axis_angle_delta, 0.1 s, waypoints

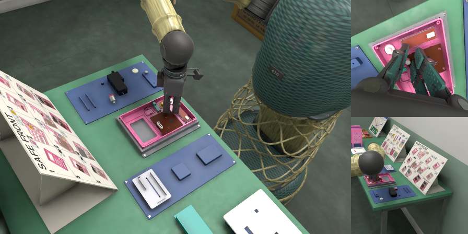R 582 -95 43, -1 0 -100, 64 77 0, 16. Camera 1017 394 799, -43 -46 -78, -79 60 8

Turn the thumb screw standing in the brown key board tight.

position: -0.2 -0.3 -0.2; rotation: 0.01 0.00 1.00 20.9; gripper: 0.8
